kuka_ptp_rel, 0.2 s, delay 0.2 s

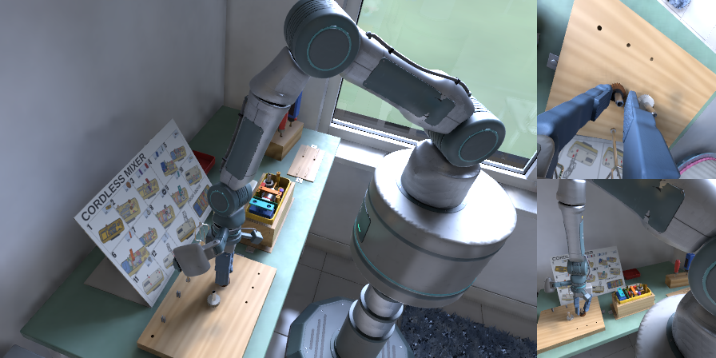R joints -22 57 108 45 16 -25, 489 238 840, -2 21 -98, -4 98 21, 24. Torso joints 319. Base. Camera 351 767 1661, 8 -75 -66, -97 -20 10

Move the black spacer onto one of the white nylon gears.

PTP_REL {A1 0.11, A2 0.78, A3 -0.28, A4 1.28, A5 -0.32, A6 -1.44}
